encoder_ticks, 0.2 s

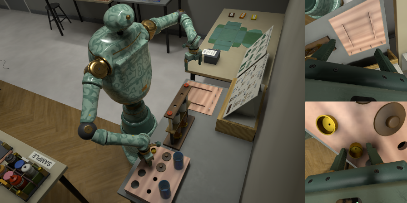R joints 44 57 -77 95 -142 74 136, 376 -339 71, 1 0 -100, 92 -40 1, 50. L joints 65 81 -73 130 111 -102 -128, 328 347 296, 0 0 -100, 49 87 0, 100. Torso joints 398. Base. Camera 866 -772 1234, -46 53 -72, 82 56 -11
2544,2701,1170,3132,431,2887,3594,50,2788,2965,1223,3528,3306,890,591,100,398,0,0,2048

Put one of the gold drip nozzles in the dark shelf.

2542,2701,1170,3133,430,2886,3595,0,2788,2965,1223,3528,3306,890,591,100,398,0,0,2048
